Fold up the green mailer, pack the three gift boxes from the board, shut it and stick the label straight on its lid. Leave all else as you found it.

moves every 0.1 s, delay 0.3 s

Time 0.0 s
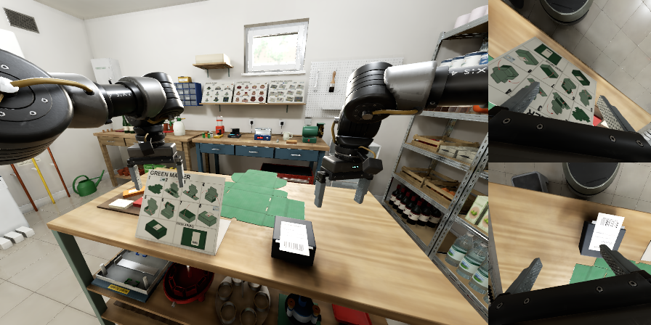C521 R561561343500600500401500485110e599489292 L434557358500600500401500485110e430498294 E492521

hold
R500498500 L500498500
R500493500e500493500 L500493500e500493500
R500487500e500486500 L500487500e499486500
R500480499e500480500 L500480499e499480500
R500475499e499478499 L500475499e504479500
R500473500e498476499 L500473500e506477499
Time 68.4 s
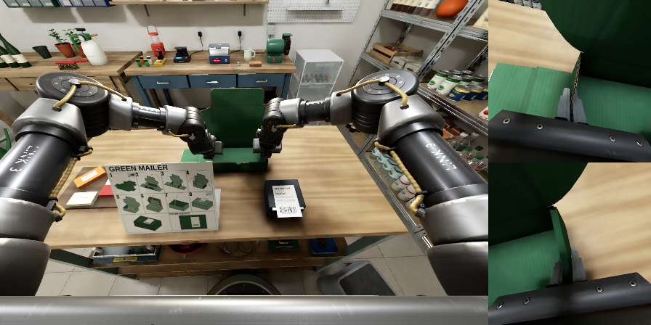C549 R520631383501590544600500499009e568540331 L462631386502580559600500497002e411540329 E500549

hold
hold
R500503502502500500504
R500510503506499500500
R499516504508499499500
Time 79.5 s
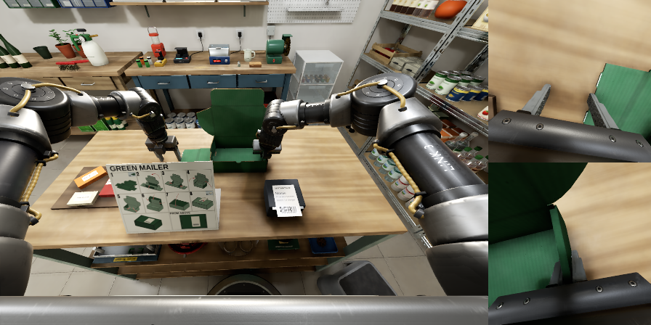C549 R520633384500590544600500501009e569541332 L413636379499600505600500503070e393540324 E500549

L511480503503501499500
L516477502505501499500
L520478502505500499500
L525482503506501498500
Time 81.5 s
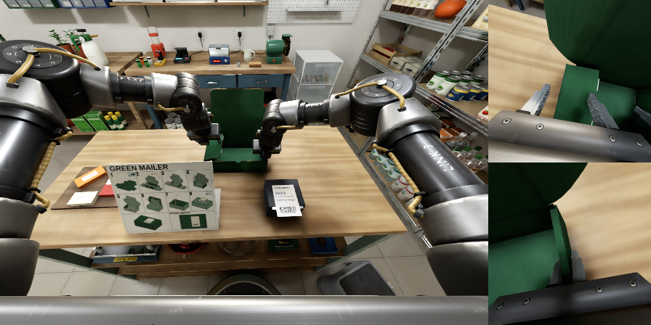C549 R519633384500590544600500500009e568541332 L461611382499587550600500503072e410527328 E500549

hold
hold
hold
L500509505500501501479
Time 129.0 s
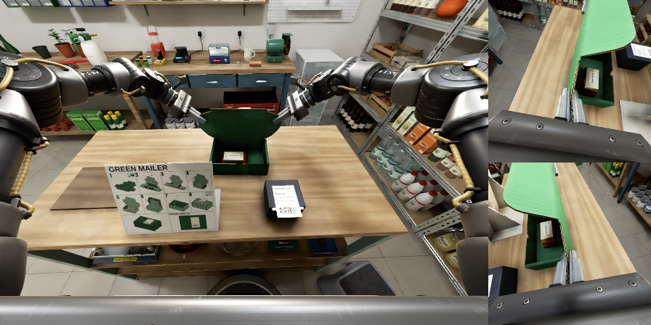C549 R528594393428569505504496600003e595531323 L456594394572570504502504400003e396530323 E500549

R495502490500531502500e525500486 L504502491500469498500
R494502491499531502500e513498492 L505502492499469498500
R493501492499530502500 L506502493499470498500
R492501493499530501500 L507502493499470498500
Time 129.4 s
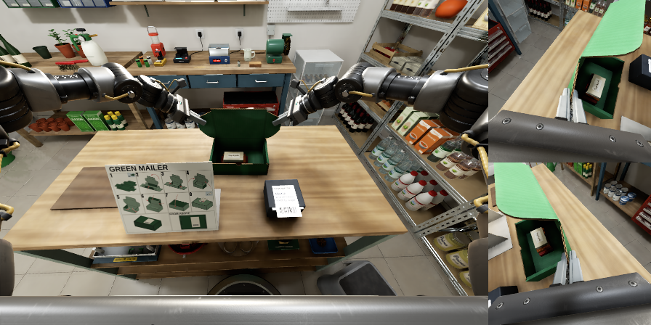C549 R527594391432569524529496595002e607531318 L457594392569569523527504404002e383529316 E500549

R491501494499530501500 L508502493499470499500e513490506
R491502494498530501500 L508502494499470499500e524486512
R490502495498530501500 L509502495499471499500e534484516
R490502497499530501500 L510502497498471499500
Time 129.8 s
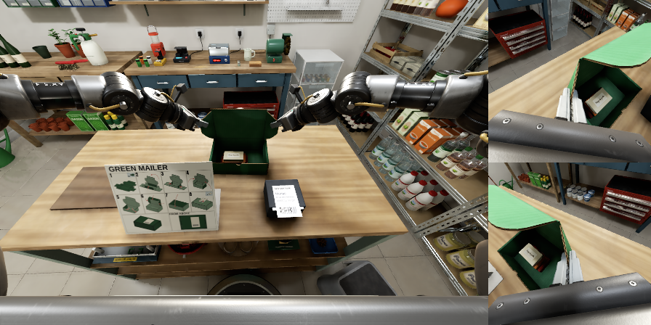C549 R525594387451567556573497569002e610529316 L459594388551567554571503429002e378528312 E500549

R489502498499529501500 L510502498498471499500
R488502500499527501500 L511502500499473499500
R488502501499526501500e432491510 L512502501499474499500
R489502501499526501500e431486503 L510502501499474499500
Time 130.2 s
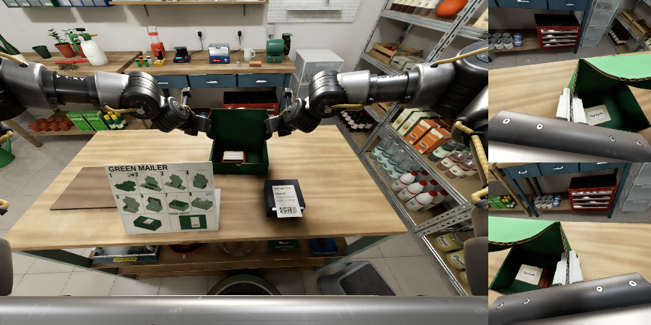C549 R522594385478566571595499530002e593524323 L462594386524566571594501466002e391521318 E500549

R491502500500523501500e437485497 L508502501500477499500e560492507
R495502500500514500500e461491496 L505502500500486500500e538493502
R498501500500503500515e487494498 L501502500499496500515e512496500
R502501499499488500500e520491498 L497501500499511500500
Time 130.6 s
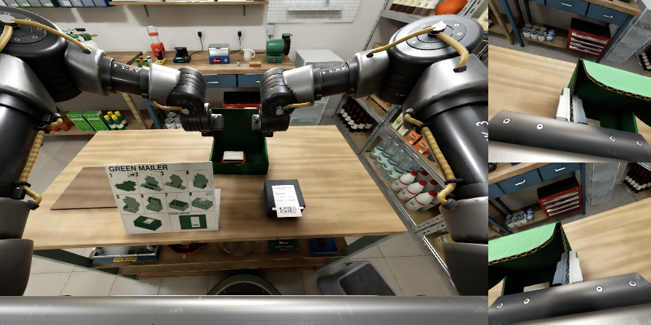C549 R518594385507567574599500490002e565519327 L466594386496567574600500506002e417517325 E500549

R506500498499477499525 L494500498499523501525
R510495495500471499500 L490497495499529501500
R513490491500470499505 L487491491499530501512
R518485486500469499500 L483485487500530501500
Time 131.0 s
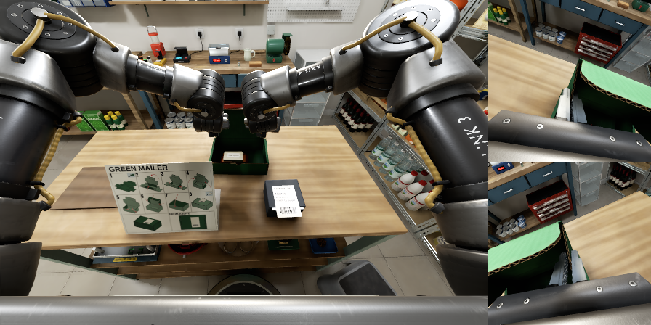C549 R517595385511567574599501484016e559515325 L467594386491566574599499513006e422515325 E500549

R521480483499470499537e579499473 L480479484500529501537
R522475484497479500500e560492471 L478475485497521500500
R520473489492490500500 L480473490492510500500
R514475500485508500500 L485476501485492501500e510469492
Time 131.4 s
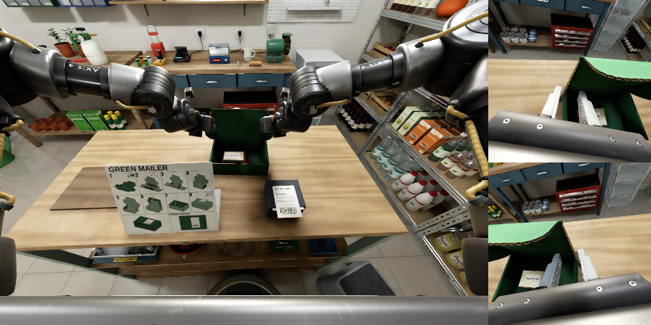C549 R522591381483567572597498525032e588514321 L462591382519567571596502472033e394517317 E500549

R510480511479525499500 L490480510479476501500e541463508
R507487514476533501500 L493487514476467500500e552470515
R506493513476535504500 L494493514476465497500e551482516
R505498511477535506500 L495497512477465495500
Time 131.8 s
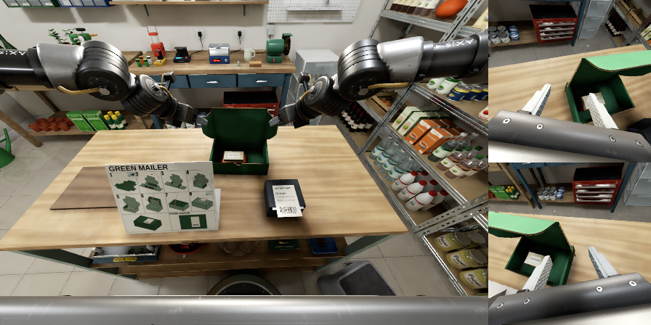C549 R530581378473574561592502538069e602507313 L454581379529574561591498459070e382511309 E500549

R504499510478535508500 L497498510477465492500
R502503510479534511500 L499503509479466489500
R500507511481534514500 L500507511481466486500
R499512512484534517500 L501512512483466484500
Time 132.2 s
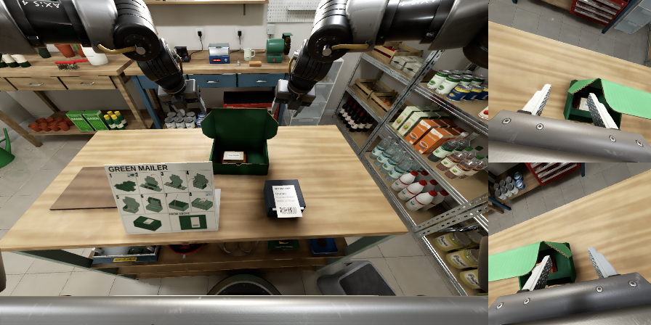C549 R533577382493591540599512489069e584502316 L451577384508591541599488508070e401503314 E500549

R499515512487534519500 L501516513486466482500
R500520512489533520500 L502521513489467481500
R500523512491531519500 L502523512490469481500
R499517509495520513500 L501516508494480487500
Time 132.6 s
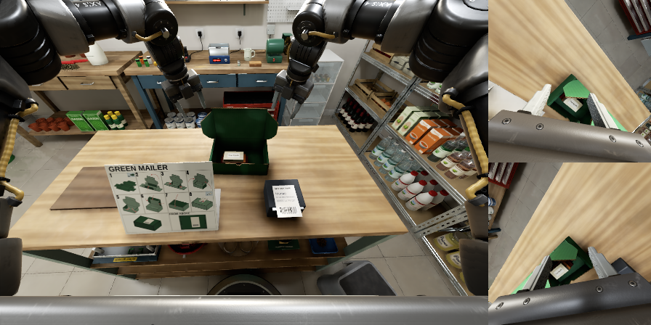C549 R533579386490598519581519445069e574509322 L451579388511598520583481552070e413510321 E500549

R499507504498508505500 L500507504498492494500
R499500500500502501500
hold
hold
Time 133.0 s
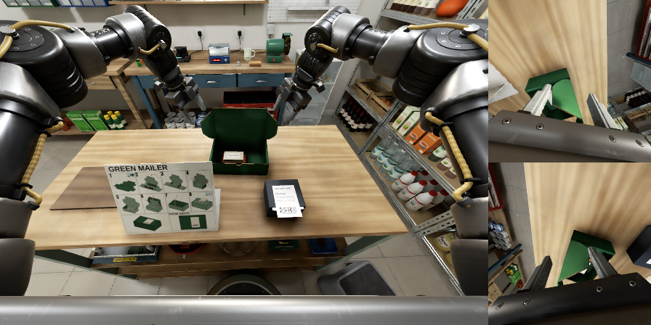C549 R533587391471595513542525413069e579521325 L452587393529595512545475586070e411521325 E500549

hold
hold
hold
R492499499 L510499501
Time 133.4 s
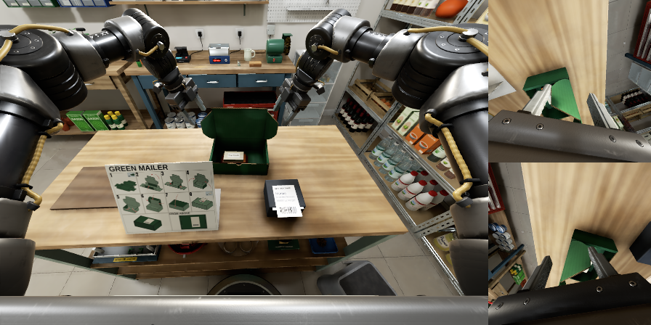C549 R532588392470594514538525411069e580522326 L452588393531594513542474587070e410522325 E500549

R485498499 L519499502500501500500
R484499498 L520499500
R487500498 L515500498
R487500496 L512500496
